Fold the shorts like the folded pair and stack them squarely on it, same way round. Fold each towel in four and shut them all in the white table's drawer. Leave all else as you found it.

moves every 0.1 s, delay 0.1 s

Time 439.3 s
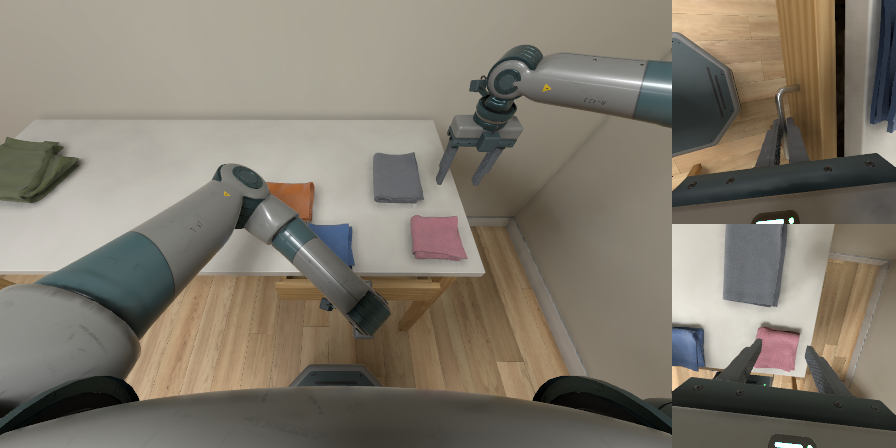C556 R581630367500600500600500497080e640549307 L519699306500594534499466594012e456602328 E500555

L499500456
L499500455
L499500455
L499500455
L499500455
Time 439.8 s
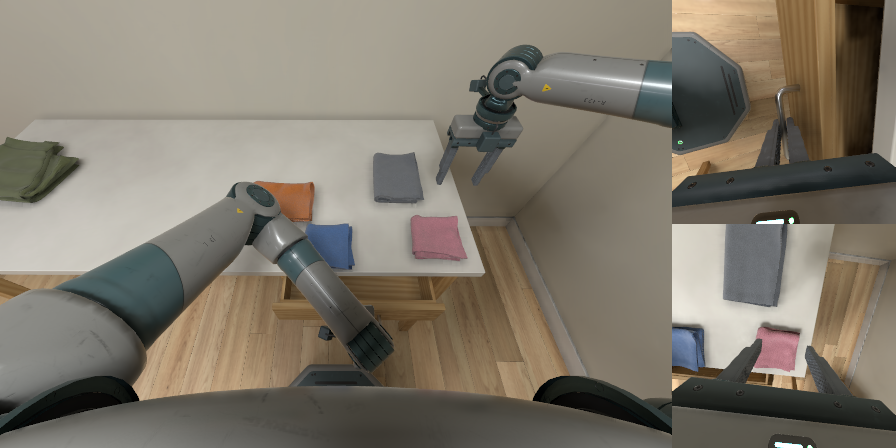C556 R581630367500600500600500497080e640549307 L519699290500594534499466594012e461610323 E500555

L499500456
L499500458
L499500461
L499500467
L500500474
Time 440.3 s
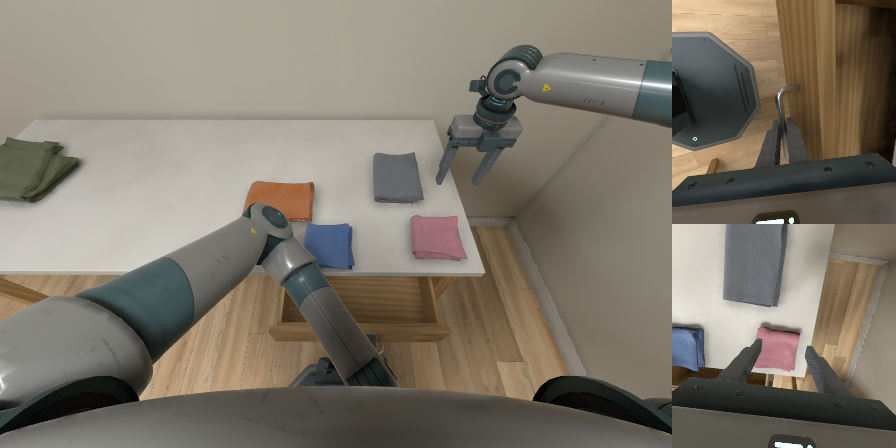C556 R581630367500600500600500497080e640549308 L519699276500594534499466594012e466618316 E500555

L500500482
hold
hold
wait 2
L500500493
L500500491
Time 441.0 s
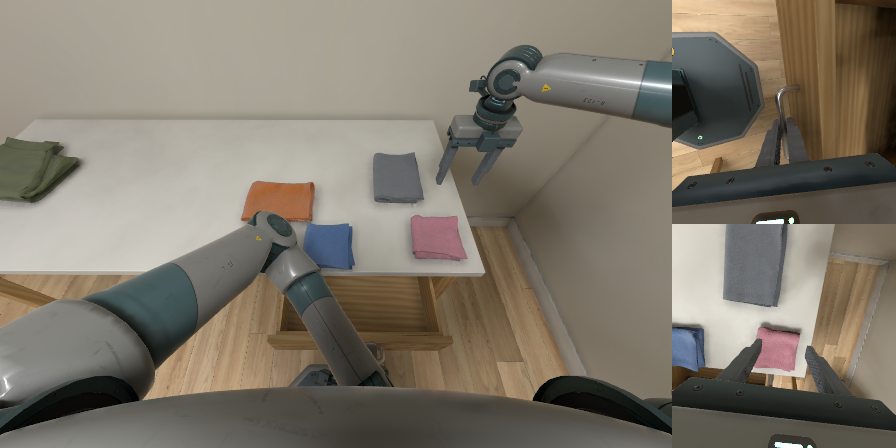C556 R581630367500600500600500497080e640549308 L519699273500594534499466594012e467620315 E500555

L500500489
L500500487
L500500487
L500500486
L500500486
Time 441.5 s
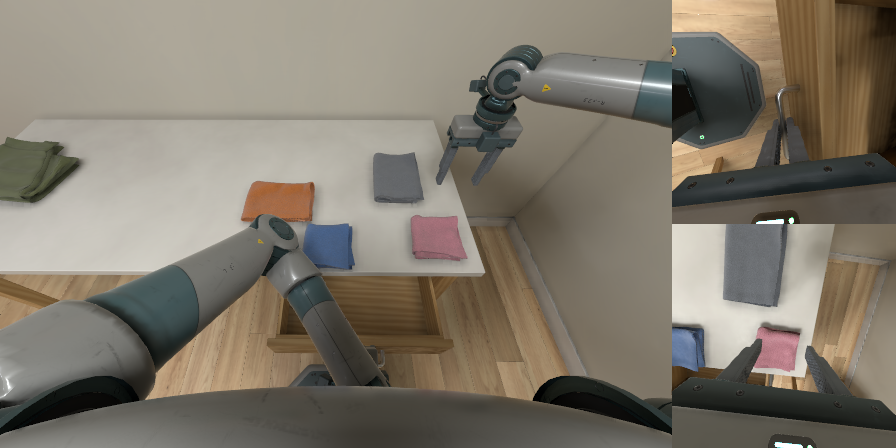C556 R581630367500600500600500497080e640549308 L519699271500594534499466594012e468621313 E500555

L500500486
L500500487
L500500487
L500500487
L500500486
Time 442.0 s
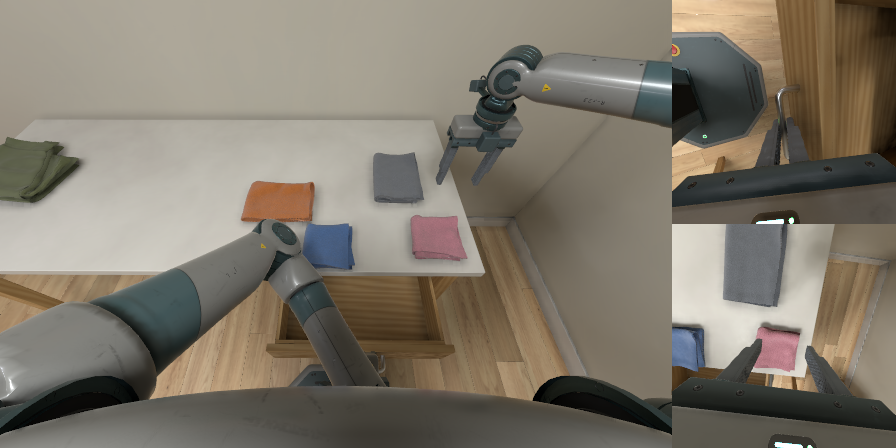C556 R581630367500600500600500497080e640549308 L519699267500594534499466594012e470623311 E500555

L500500486
L500500486
L500500487
L500500487
L500500487
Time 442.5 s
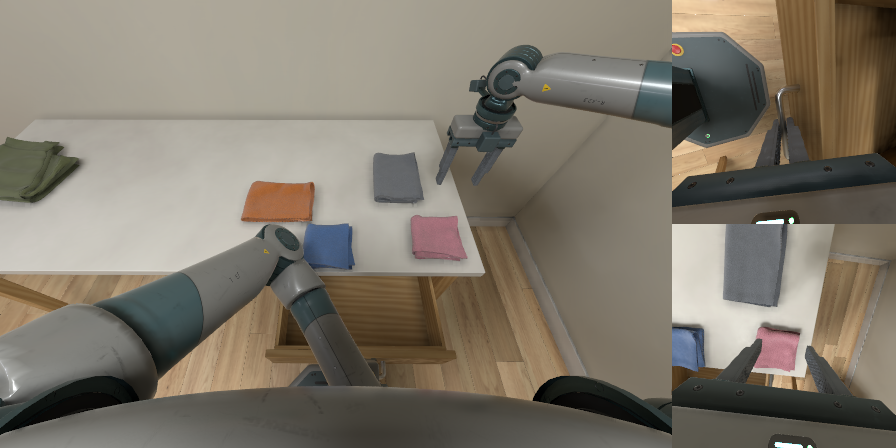C556 R581630367500600500600500497080e640549308 L519699264500594534499466594012e471625309 E500555

L500500486
L500500486
L500500486
L500500487
L500500487
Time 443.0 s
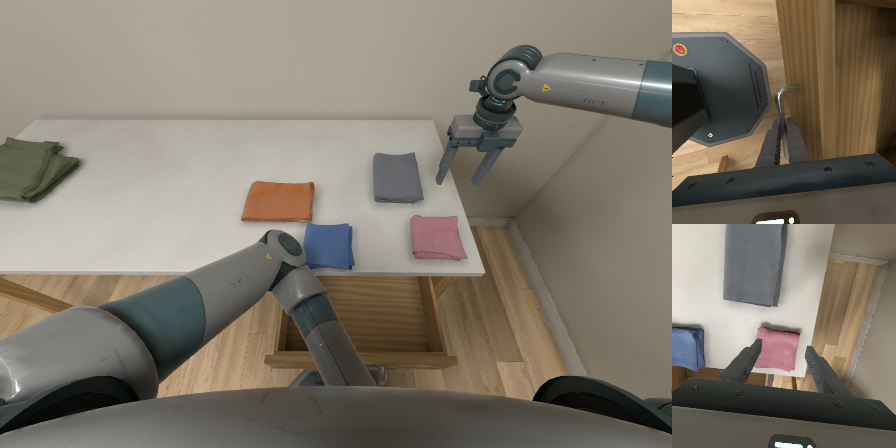C556 R581630367500600500600500497080e640549308 L519699261500594534499466594012e472627307 E500555

L500500487
L500500487
L500500486
L500500486
L500500487
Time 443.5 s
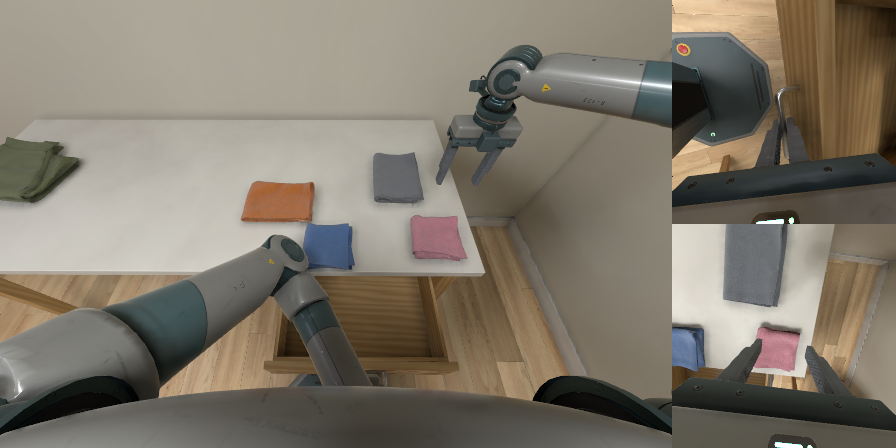C556 R581630367500600500600500497080e640549308 L519699258500594534499466594012e473628305 E500555

L500500487
L500500487
L500500487
L500500487
L500500487
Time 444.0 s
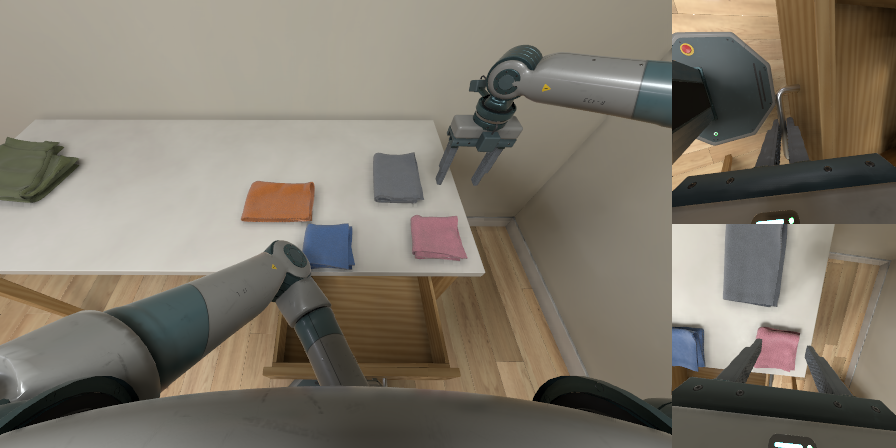C556 R581630367500600500600500497080e640549308 L519699255500594534499466594012e475630303 E500555

L500500487
L500500487
L500500486
L500500486
L500500486
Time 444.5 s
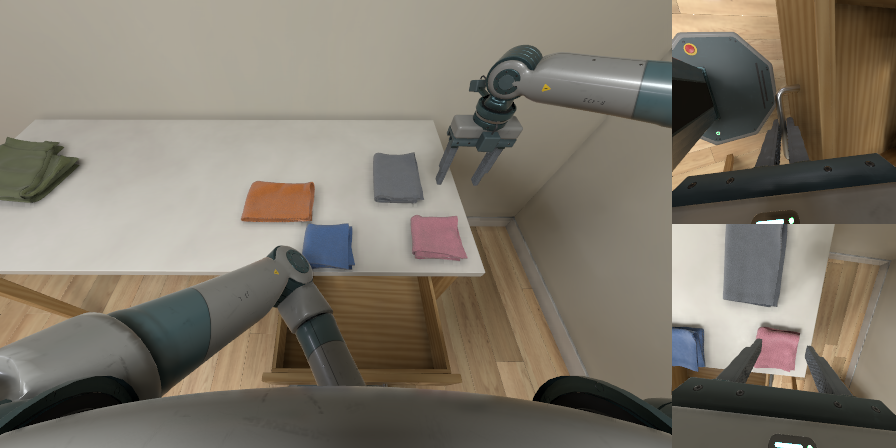C556 R581630367500600500600500497080e640549308 L519699252500594534499466594012e476632301 E500555

L500500487
L500500487
L500500487
L500500487
L500500487
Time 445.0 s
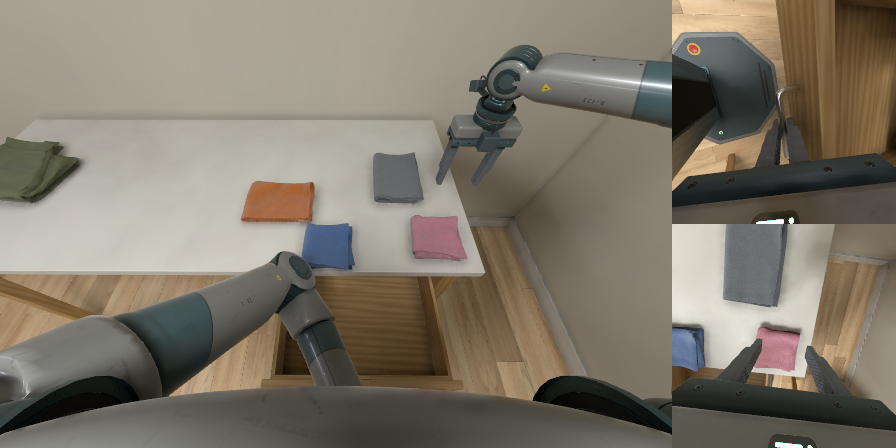C556 R581630367500600500600500497080e640549308 L519699249500594534499466594012e477633298 E500555

L500500487
L500500487e498507492
L500500487
L500500487e496509491
L500500487e495510490
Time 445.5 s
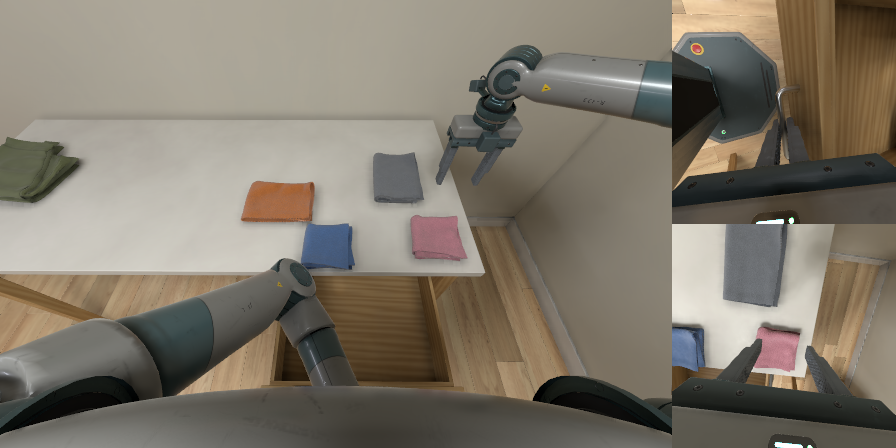C556 R581630367500600500600500497080e640549308 L519699245500594534499466594012e477636295 E500555

L500500487e493512489
L500500487e492512488
L500500487e492512487
L500500487
L500500489
